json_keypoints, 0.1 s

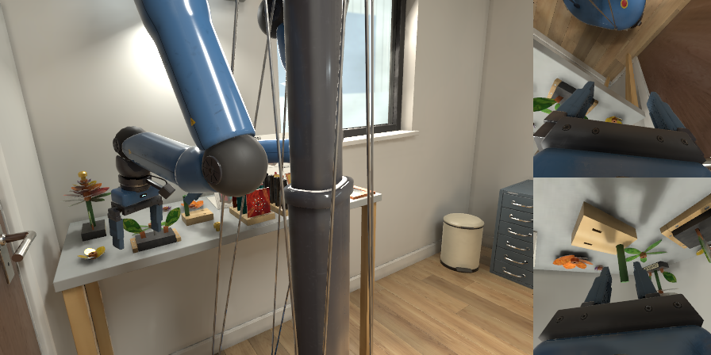R 412 -128 93, 68 19 -71, -28 96 0, 40. L 272 190 112, 18 0 -98, 0 100 0, 94. Base. Camera -355 595 393, 51 -83 -23, -85 -52 -6
{"right": {"points": [330.3, -151.6, 177.9, 420.1, -157.2, 93.1, 403.6, -99.5, 93.0]}, "left": {"points": [250.4, 190.0, 230.2, 271.7, 246.6, 111.9, 271.4, 132.6, 112.2]}, "base": [0.0, 0.0, 0.000]}

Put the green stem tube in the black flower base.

{"right": {"points": [343.4, -147.8, 164.5, 433.3, -153.5, 79.7, 416.8, -95.7, 79.6]}, "left": {"points": [250.5, 189.9, 230.2, 271.8, 246.6, 111.9, 271.5, 132.6, 112.2]}, "base": [0.1, -0.1, 0.000]}
